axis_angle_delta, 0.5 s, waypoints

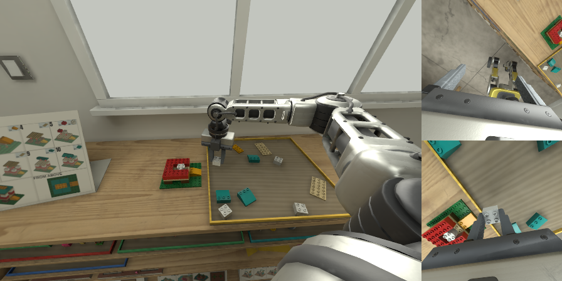R 446 -295 79, 0 0 -100, -75 -66 0, 31. L 338 221 397, 0 0 -100, 0 -100 0, 110. Base. Head -33 35. Camera 114 -48 459, 69 -45 -57, -54 -84 0

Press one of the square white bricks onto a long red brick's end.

right position: 9.1 11.8 1.5; rotation: 0.03 -0.01 1.00 15.8; gripper: 2.1
left position: 0.0 0.0 0.0
base: 0.0 0.0 0.0
